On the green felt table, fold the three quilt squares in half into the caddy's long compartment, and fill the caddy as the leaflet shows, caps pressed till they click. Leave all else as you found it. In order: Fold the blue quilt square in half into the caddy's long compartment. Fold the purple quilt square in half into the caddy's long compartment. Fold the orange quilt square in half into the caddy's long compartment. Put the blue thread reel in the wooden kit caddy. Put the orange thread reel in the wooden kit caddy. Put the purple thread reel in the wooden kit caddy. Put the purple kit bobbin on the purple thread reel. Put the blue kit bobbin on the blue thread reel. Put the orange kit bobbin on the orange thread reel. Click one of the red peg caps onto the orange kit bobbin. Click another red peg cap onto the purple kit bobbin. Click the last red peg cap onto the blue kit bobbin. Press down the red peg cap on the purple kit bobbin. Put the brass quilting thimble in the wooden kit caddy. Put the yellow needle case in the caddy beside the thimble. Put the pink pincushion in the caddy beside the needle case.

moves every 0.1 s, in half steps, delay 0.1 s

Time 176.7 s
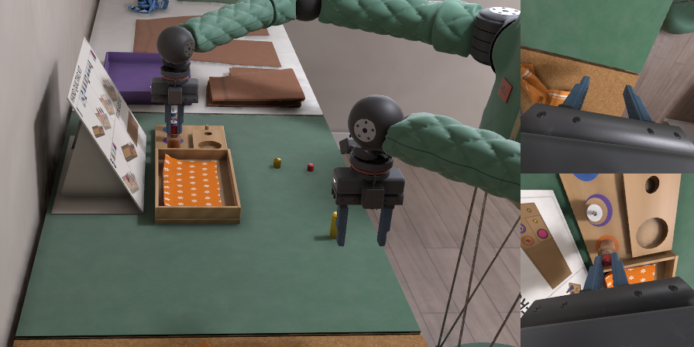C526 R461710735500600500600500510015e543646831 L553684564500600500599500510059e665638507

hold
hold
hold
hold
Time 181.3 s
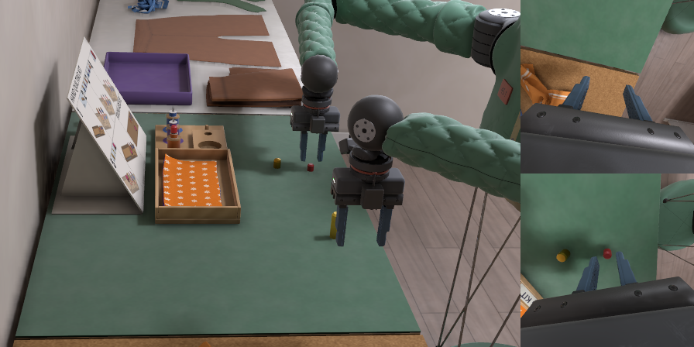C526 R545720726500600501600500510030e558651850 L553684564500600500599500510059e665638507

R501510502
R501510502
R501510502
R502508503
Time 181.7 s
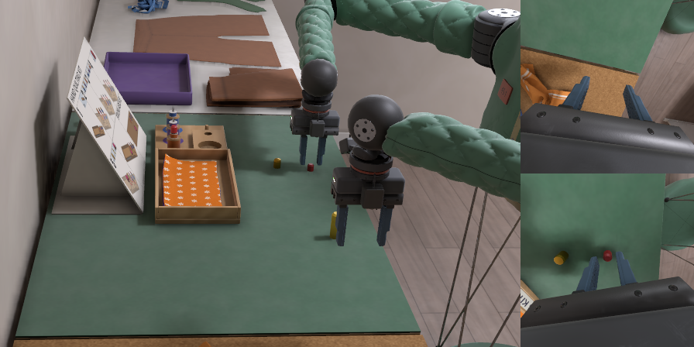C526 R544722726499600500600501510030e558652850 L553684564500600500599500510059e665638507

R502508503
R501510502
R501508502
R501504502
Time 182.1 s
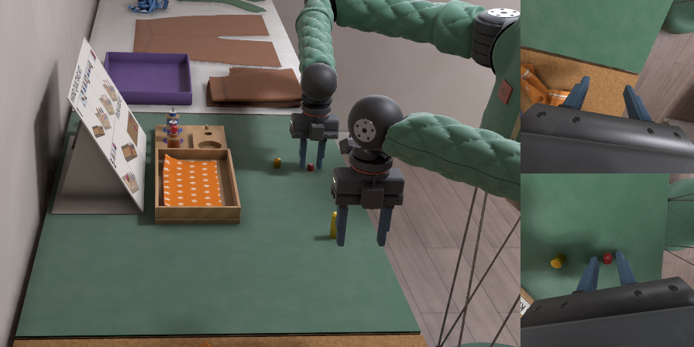C526 R544725726500600500600500510030e558654850 L553684564500600500599500510059e665638507

hold
hold
R501496502500500500470
hold
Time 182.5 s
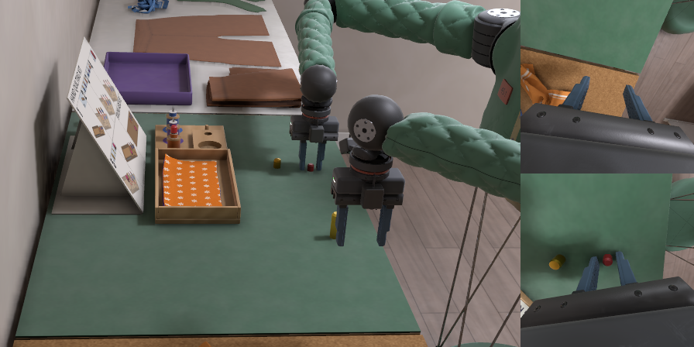C526 R544726726500600500600500510030e558654850 L553684564500600500599500510059e665638507

hold
hold
hold
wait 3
R503490501
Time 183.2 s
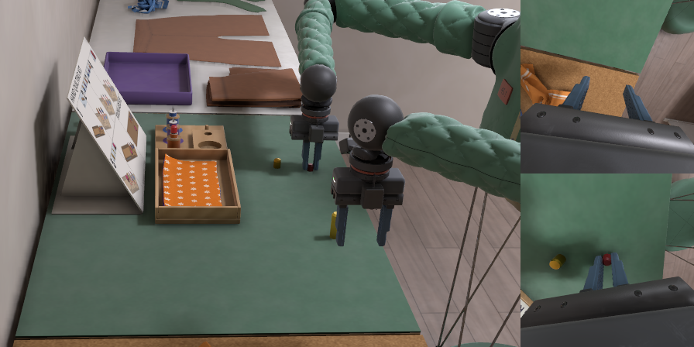C526 R544725726500600500600500510015e558654850 L553684564500600500599500510059e665638507

R503480501
R502468503
R502458503
R501448502e497474499
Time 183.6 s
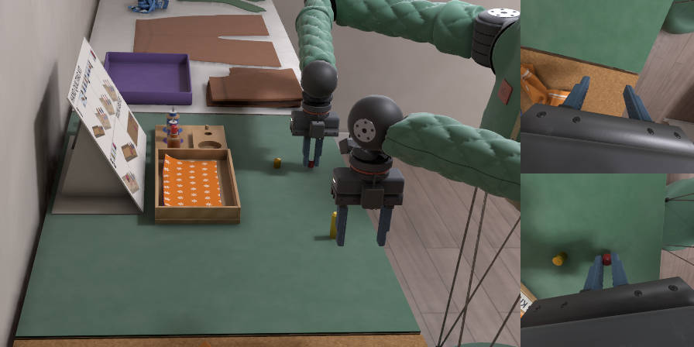C526 R545722726499600500600500510015e558652850 L553684564500600500599500510059e665638507

R501440502499500498500 Le487504501
R499432503
R498430504
R481432507
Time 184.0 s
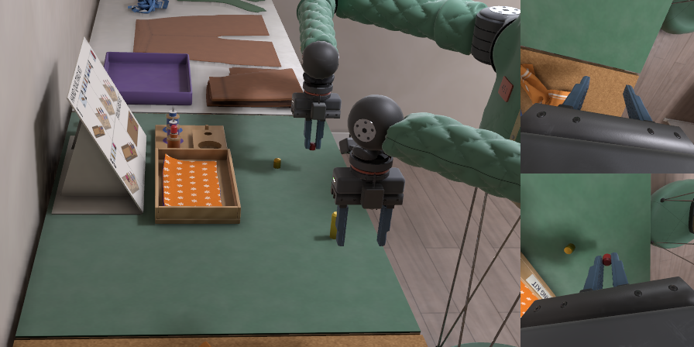C526 R544709726500600500600500510015e559646851 L553684564500600500599500510059e665639507

R463446513
R446466519
R435486524
R429494525e501500502
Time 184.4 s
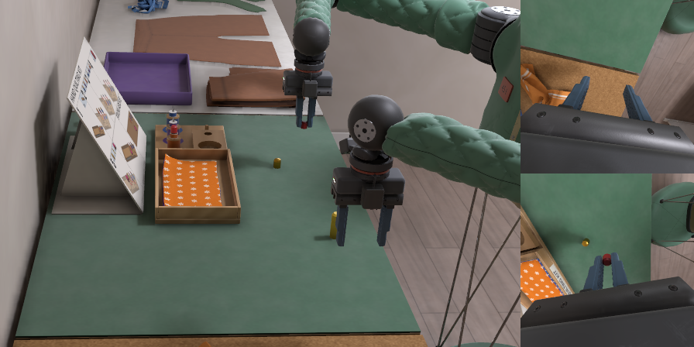C526 R537698728500600500600500510015e560642852 L553684564500600500599500510059e665639507

R430498524e497500495
R430498524e496500493
R432496523e494500494 Le489498502
R430494524
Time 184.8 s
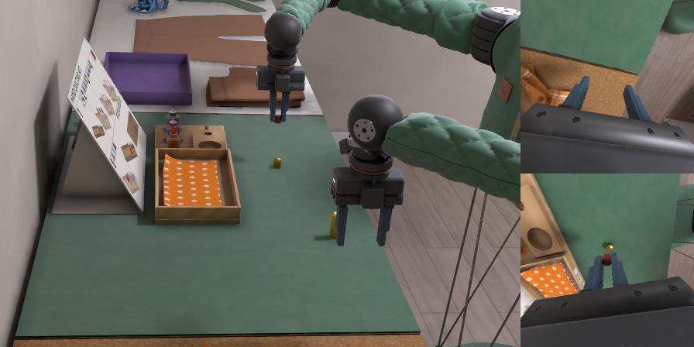C526 R521698733501600500600499510015e561642853 L553684564500600500599500510059e665640507

R429494523
R432502523
R429496523
R432496523
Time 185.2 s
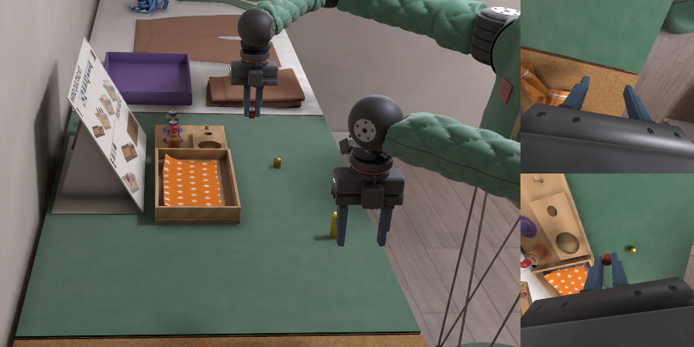C526 R505697738501600500600499510015e560642852 L553684564500600500599500510059e665638507

R434496522e484496482
R432498523
R430496524
R430498524
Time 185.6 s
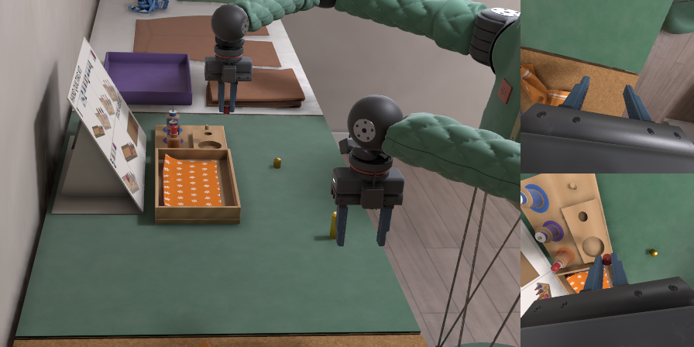C526 R490697743501600500600499510015e558642850 L553684564500600500599500510059e665639507

R428496524
R431496522
R432496523e475498471
R437496523e477496470 Le485498502
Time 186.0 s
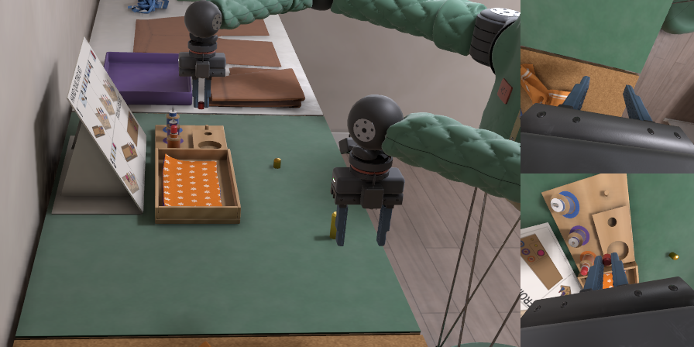C526 R474697748501600500600499510015e554643846 L552684564500600500599500510059e665639507

R443498519
R456512516
R469516510
R485526507
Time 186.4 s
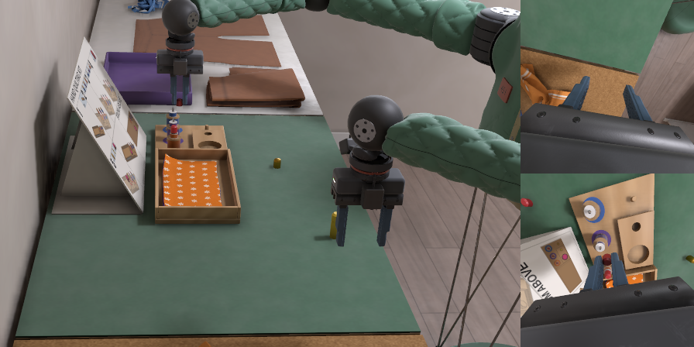C526 R461698752501600500600499510015e551642842 L552684564500600500599500510059e665639507

R498526504
R502522503
R501514502
R503506501
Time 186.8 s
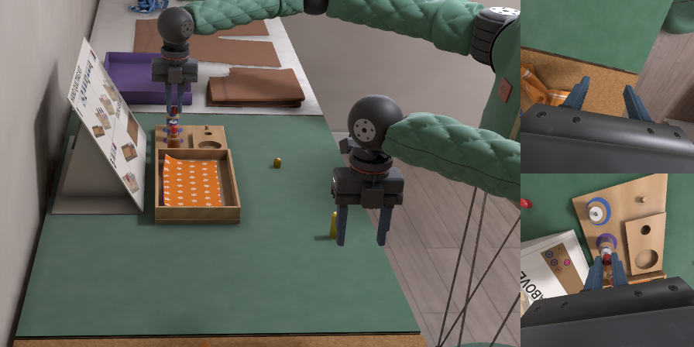C526 R459704753500600500600500510015e551645841 L553684565500600500599500510059e665639507

R503500501
hold
hold
R500498500
R499500498
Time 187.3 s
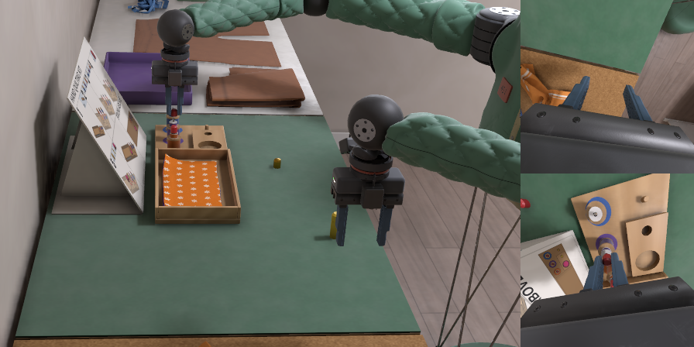C526 R459705753500600500600500510015e550645841 L553684564500600500599500510059e665639507

R500502500
R501502502
R503502501
R503502501
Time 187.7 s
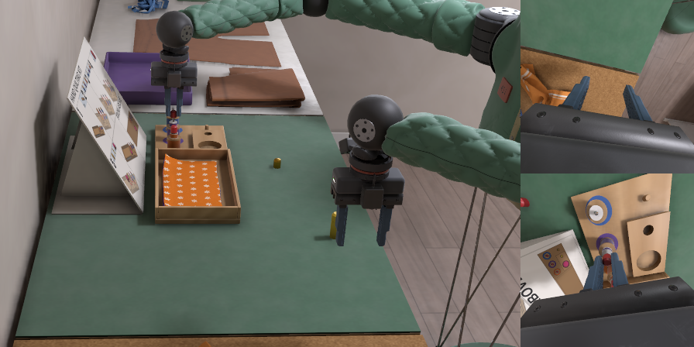C526 R459706752500600500600500510015e550646841 L552684564500600500599500510059e665639507

R501502502
R501502502
R501502502
R503502501
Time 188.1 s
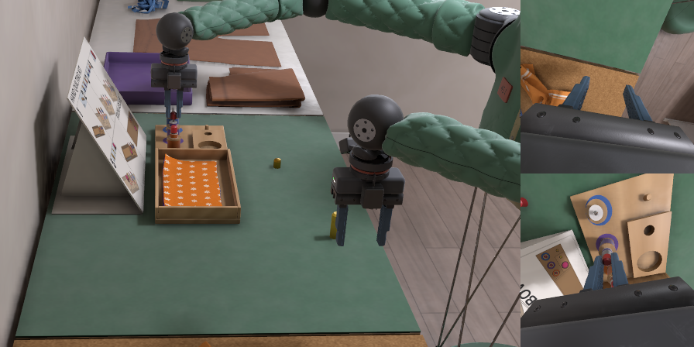C526 R459707752500600500600500510015e550646841 L553684564500600500599500510059e665639507

R503504501
hold
R501502502
hold
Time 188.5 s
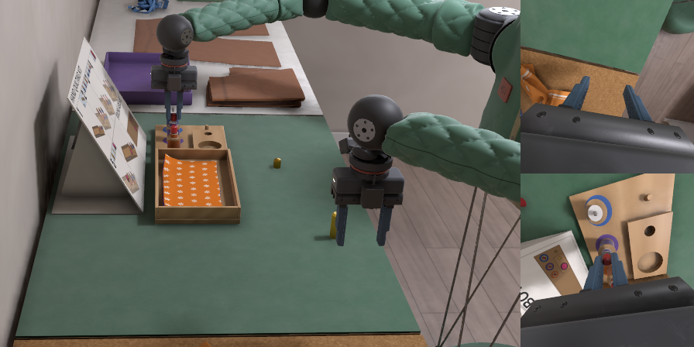C526 R459708752500600500600500510015e550646841 L552684565500600500599500510059e665639507

R503502501
R503502501
hold
R501498502
R501498502500500500500
